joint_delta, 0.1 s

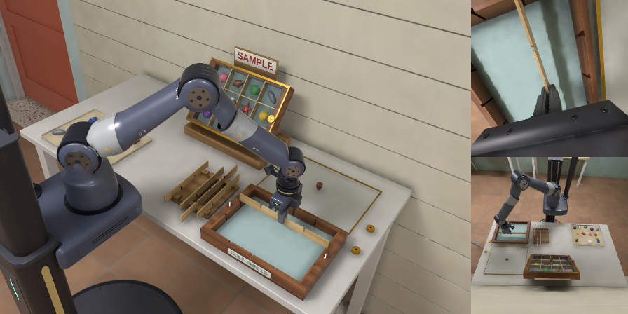R joints 51 64 63 1 54 -143, 413 -435 867, 0 2 -100, 100 1 0, 3. Torso joints 575. Base. Camera -460 -880 1840, 64 47 -61, 61 -79 3

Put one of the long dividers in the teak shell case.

R498502505495486505497 B500500500
